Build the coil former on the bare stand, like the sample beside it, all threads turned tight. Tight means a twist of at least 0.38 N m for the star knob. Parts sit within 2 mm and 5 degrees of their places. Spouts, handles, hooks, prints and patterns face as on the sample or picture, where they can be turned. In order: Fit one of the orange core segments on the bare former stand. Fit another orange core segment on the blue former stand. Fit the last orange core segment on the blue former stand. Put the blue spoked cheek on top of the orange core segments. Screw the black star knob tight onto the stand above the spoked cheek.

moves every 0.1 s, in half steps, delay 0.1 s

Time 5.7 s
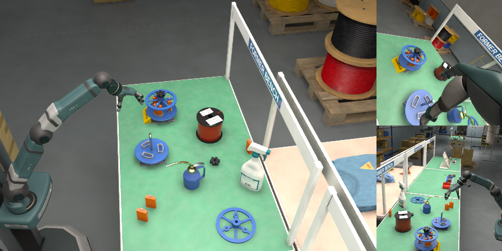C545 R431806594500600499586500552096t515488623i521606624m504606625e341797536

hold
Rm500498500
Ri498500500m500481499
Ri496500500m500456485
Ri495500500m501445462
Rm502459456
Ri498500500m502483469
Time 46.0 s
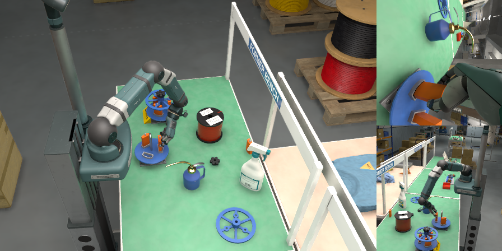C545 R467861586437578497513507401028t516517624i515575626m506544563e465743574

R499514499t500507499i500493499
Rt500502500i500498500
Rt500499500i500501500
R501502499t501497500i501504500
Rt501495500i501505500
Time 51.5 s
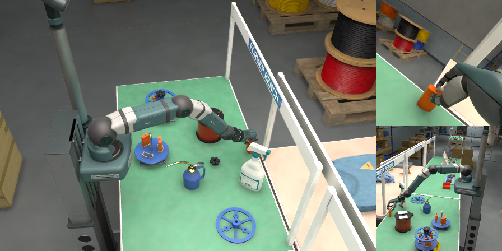C545 R586869592520595525594474524008t515531625i516565625m506543575e495763542

Rt500502499i500499499m500500499
R500500500496496499500i500498499m500500498
R500500500487490496500m500500497
R500500503477480492500t500503499i500497500m500500497
R497500506470474487500
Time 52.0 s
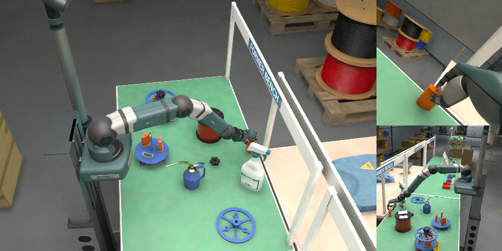C545 R586869592521596517590474534007t516532624i515564625m506543572e495763543

R497500506467470485500
R497500506466468480500
R496502504469468478500
R494504503472472478500
R496504501477478480500
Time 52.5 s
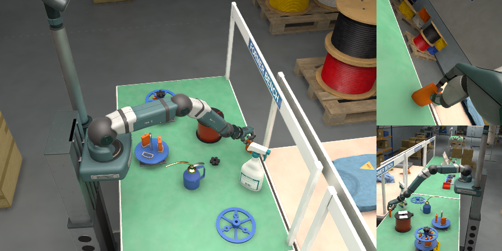C545 R586870592537593497571474566007t516532624i515564625m507543571e494763545

R496502501484484485500
R499502501490490490500
R499502501494494494500
hold
hold
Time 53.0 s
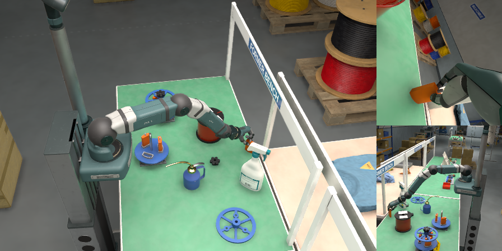C545 R586870592546589492562474574006t515532624i515564625m507543571e494763545

hold
R501500499t500506499i501494498m500500499
R500496500t500508498i501491497m500500497
R500488500
R500480500t500508498m500500497
R500474500i501493498m500500497
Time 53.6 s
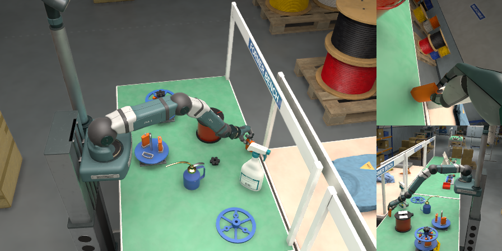C545 R586868592546589492562474574006t515532624i515563625m507544568e494762545

R500470500m500500497
R500476500
R501486499m500501497
hold
R500498500
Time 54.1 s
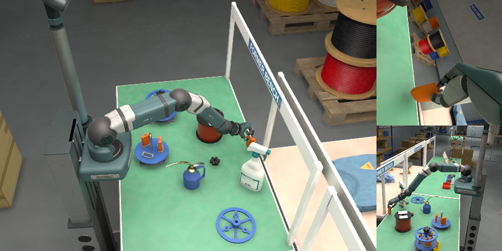C545 R586862592546589492562474574006t515532624i515563625m507544563e494756545

hold
hold
hold
B496500500
B485500500
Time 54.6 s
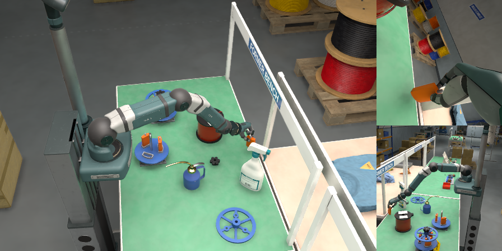C545 R585863592546589492562474574006t515532624i515563625m507545563e493756545

B470500500
B457500500
B448500500
B445500500
B448500501
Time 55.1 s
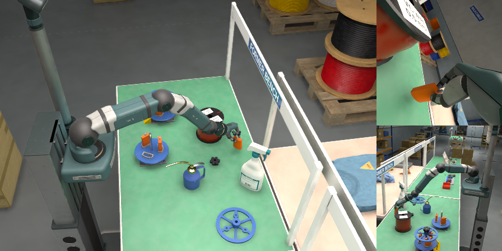C545 R561862591546589492562474574006t515532624i515563625m507545563e470756544

R501500499 B457500501
B470500500
B485500500
hold
hold
